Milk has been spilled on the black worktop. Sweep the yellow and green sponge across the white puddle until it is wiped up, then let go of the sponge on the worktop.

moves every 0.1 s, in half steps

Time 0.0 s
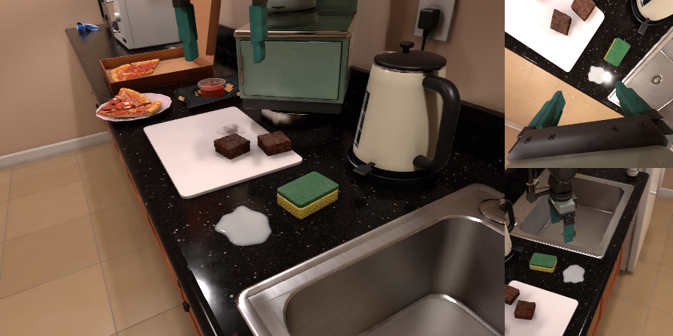C532 R491538378500600500595500470094e509425436

R500500500500500500485
R513510498500508500500
R532528498500520500500
R555550497500526500500
R574570496500530500500
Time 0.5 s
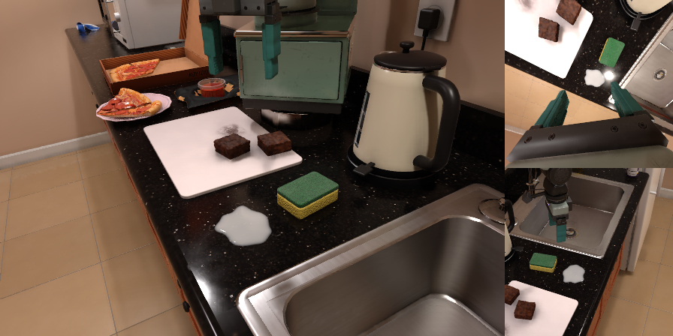C532 R497543377500600500591500459079e511426433

R580584497500530500500
R574588496500528500500
R570596497500528500500
R563598497500530500500
R551594497499530498500
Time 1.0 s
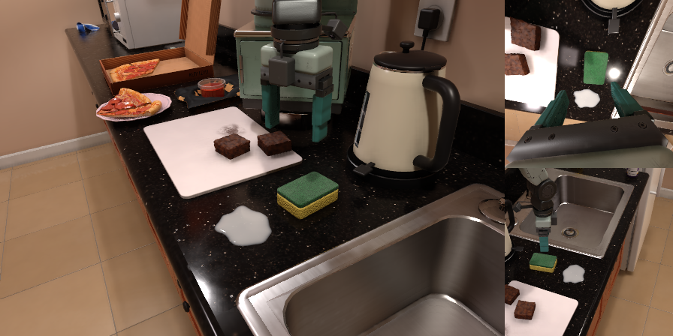C532 R518570376500600501575501434079e521437415

R535578498497530499500
R521558498500530500500
R512534499500528500500
R506518498500522500500
hold
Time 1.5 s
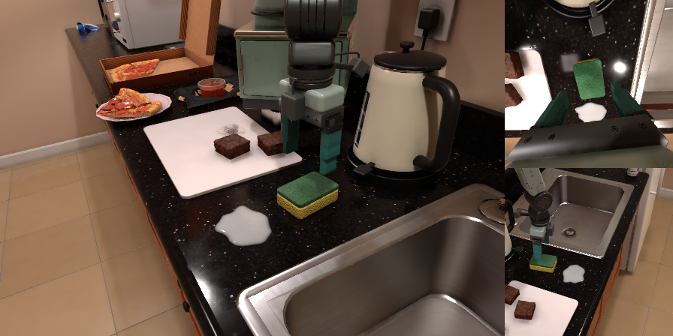C532 R522581376500600500558501418079e526447406

hold
hold
hold
R500530500
R501558497
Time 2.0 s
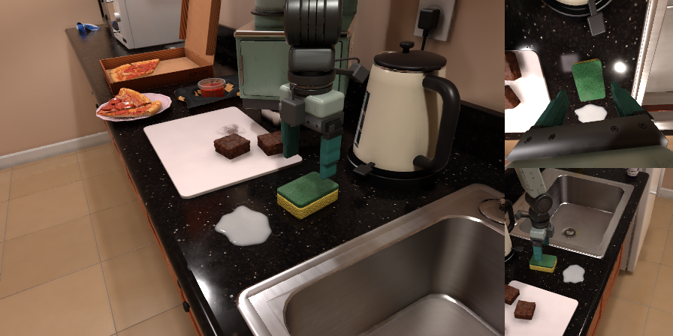C532 R522585376500600501558501418079e526448405

R502570499
R502562499
R500550500499502498500
R500534500
R500518500
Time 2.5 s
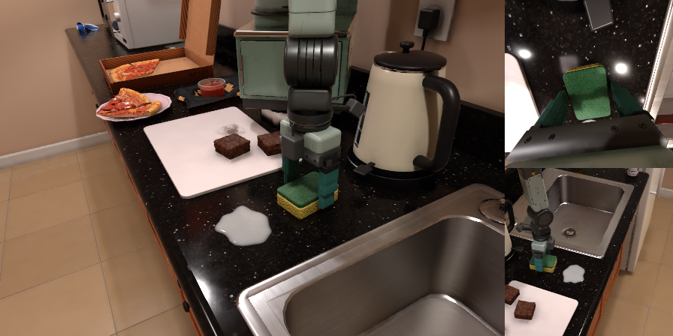C532 R522598376501600500557500418079e524460396

hold
hold
hold
R500500500498500501463
hold
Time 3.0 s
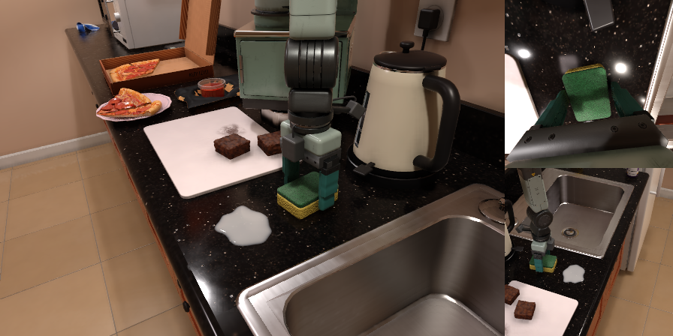C532 R522599376500600499557499418077e524461396

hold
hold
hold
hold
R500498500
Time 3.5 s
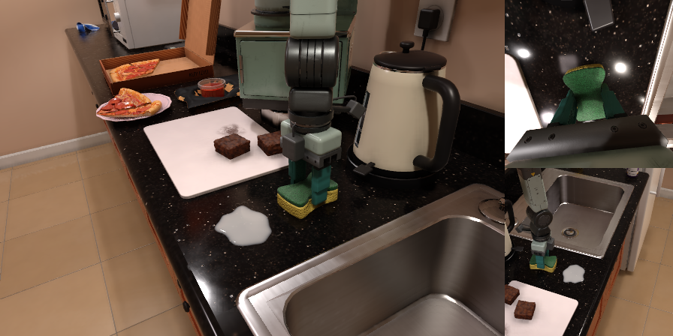C532 R522598376500600499557499418044e524461396

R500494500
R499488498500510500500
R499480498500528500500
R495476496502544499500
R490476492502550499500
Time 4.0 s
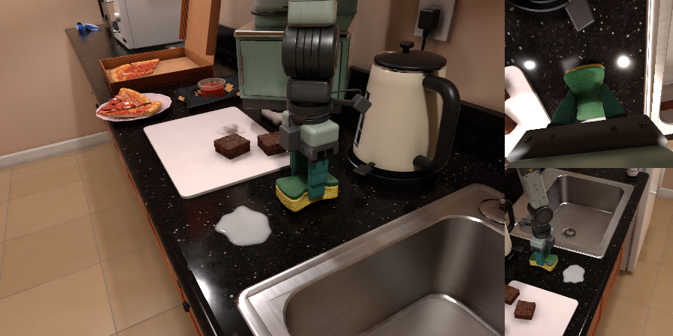C532 R522594375500600500537500407047e525457398

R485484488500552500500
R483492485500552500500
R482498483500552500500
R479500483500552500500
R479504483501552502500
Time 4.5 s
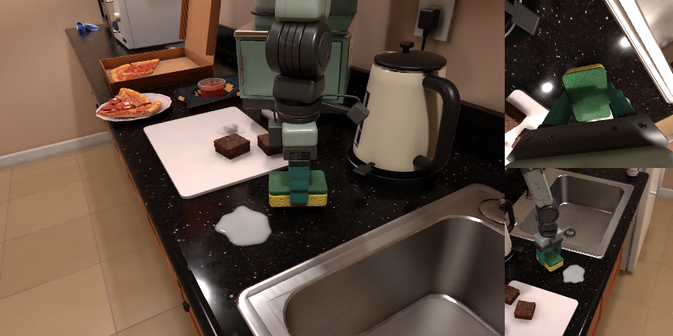C532 R517592371500600500490500400064e527457398

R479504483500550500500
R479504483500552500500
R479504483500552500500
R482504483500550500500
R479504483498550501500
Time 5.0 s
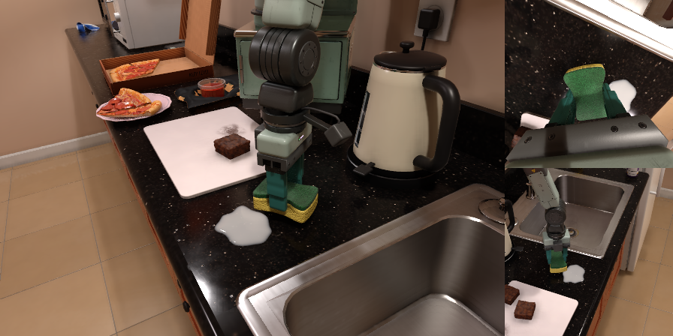C532 R511594366500600500446500416045e529461396

R481504486498552501500
R488504489500552500500
R493502493500542500500
R495500496500520500500
hold
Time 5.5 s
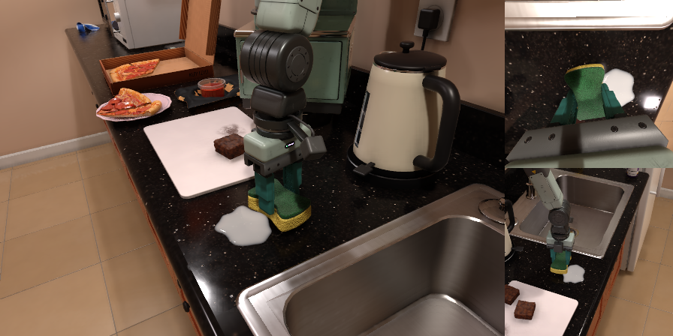C532 R509594364500600500421500439044e532463395

hold
hold
R501514502
R501528502
R500530500
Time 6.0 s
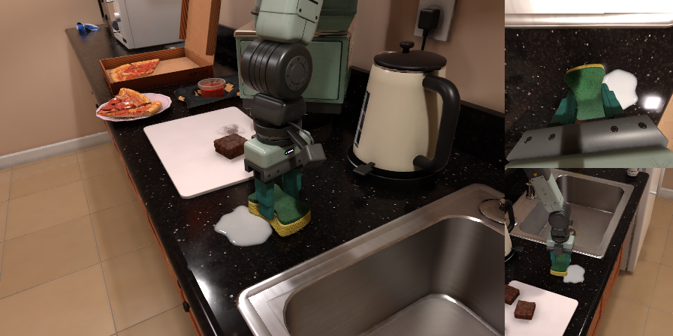C532 R509598364500600500421500438044e531465394

R498520497
R485510488
R470506477
R453504466
R446504459
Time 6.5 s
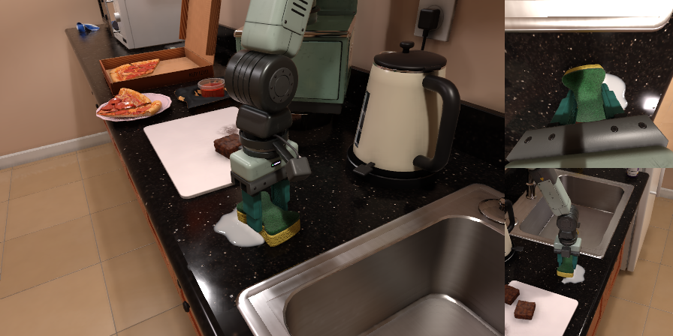C532 R502599359500600500421500438044e528469392

R442504457
R442502459
R440502475
R440502492
R447504521
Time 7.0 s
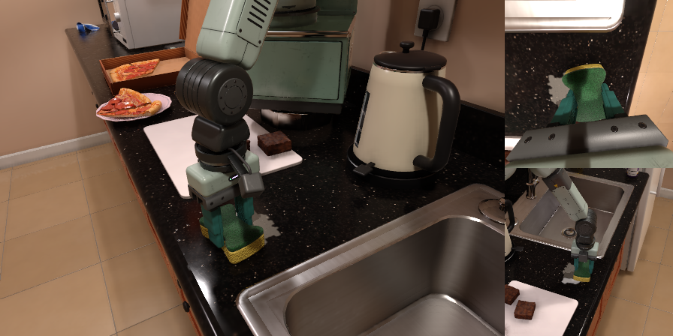C532 R488599353500600500421500438044e520475389

R459504544
R492502556
R525502555
R544504552
R553504547
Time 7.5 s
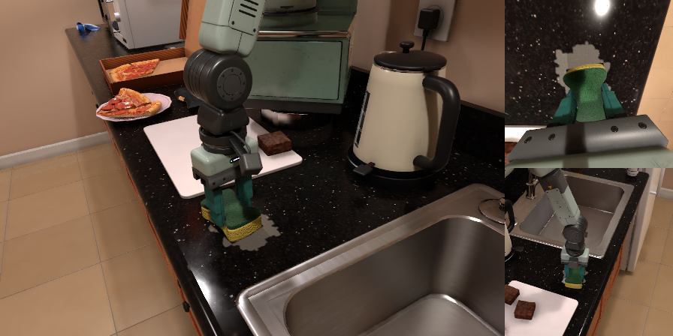C532 R490599365500600499421499438044e516468392

R558504548
R557502546
R559502545
R558504543
R547504538
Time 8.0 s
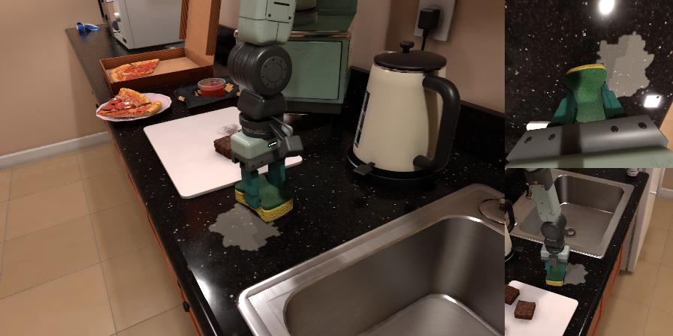C532 R504599376500600499421499438044e519463395

R537502531
R521502517
hold
hold
R502502503502500499540
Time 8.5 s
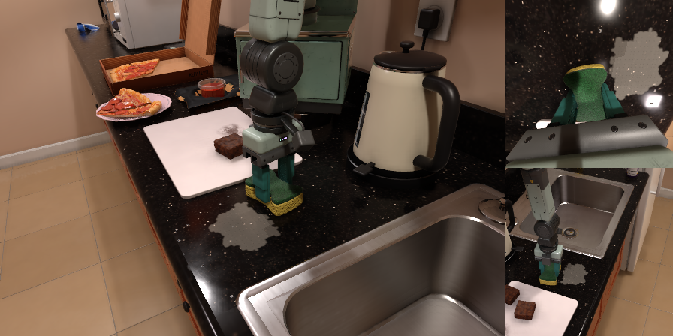C532 R508599379500600499421499438044e519461395

R502500503502500499540
R502500503502500499540
R501498502500500500535
hold
R500494500
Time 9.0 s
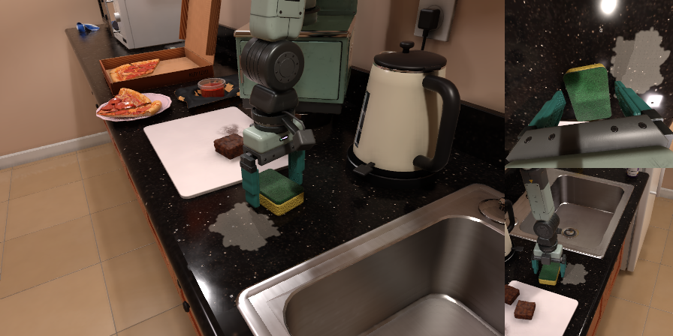C532 R508599379500600500421500438094e520461396

R500476500
R500452500
R500422500
R500404500
R502410499
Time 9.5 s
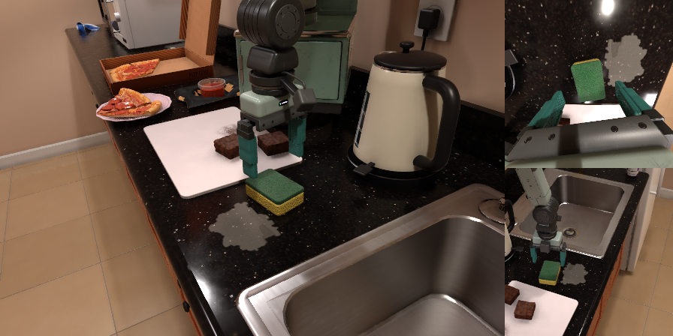C532 R508581379500600499421500438094e528450404

R500432500
R500464500
R500488500
hold
hold
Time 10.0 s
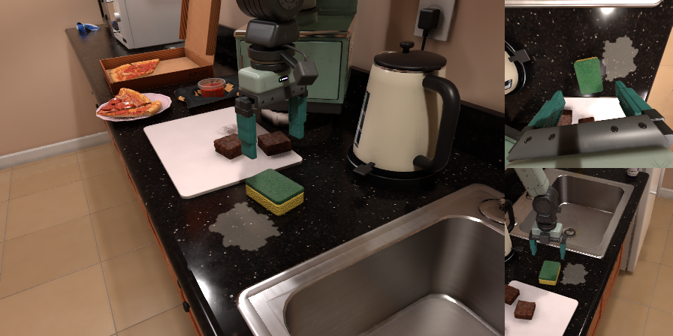C532 R508575379500600500421500438094e532444409

hold
hold
hold
hold
hold
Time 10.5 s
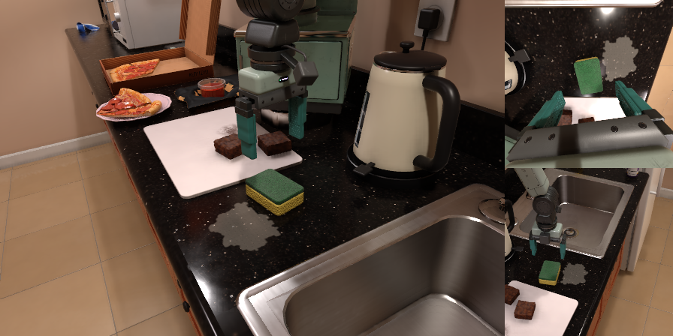C532 R508575379500600500421500438094e532444409

hold
hold
hold
hold
hold
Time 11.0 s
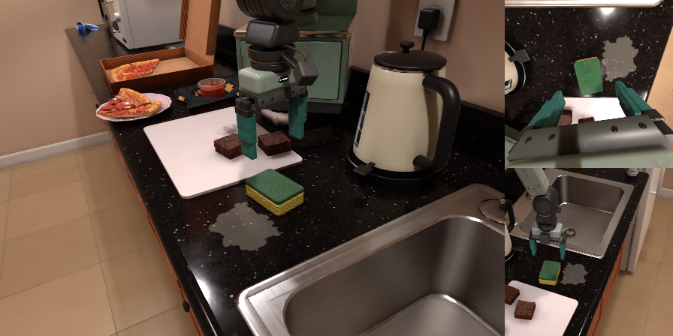C532 R508575379500600500421500438094e532444409

hold
hold
hold
hold
hold
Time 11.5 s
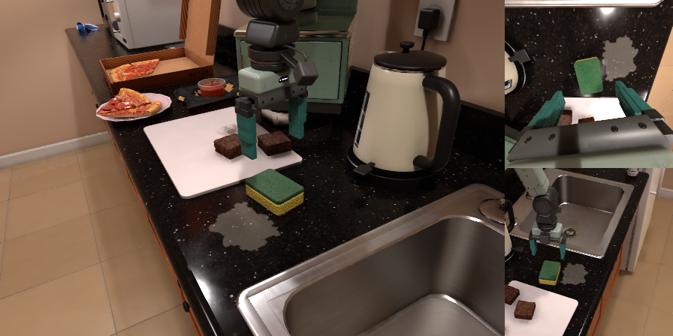C532 R508575379500600500421500438094e532444409

done
